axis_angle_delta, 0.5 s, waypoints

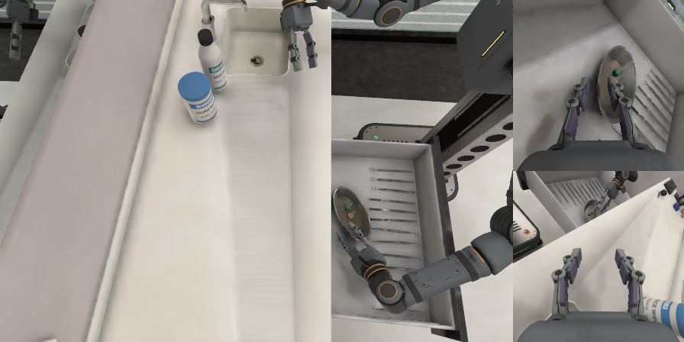R 578 61 969, -27 76 -59, 62 61 49, 60. L 407 477 706, 33 -77 -55, -65 -61 45, 32. Camera 630 663 1653, 8 -36 -93, -99 -9 -5

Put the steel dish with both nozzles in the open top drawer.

right position: 0.0 0.0 0.0
left position: 2.3 1.6 10.0; rotation: -0.01 0.02 -1.00 6.3; gripper: 5.9
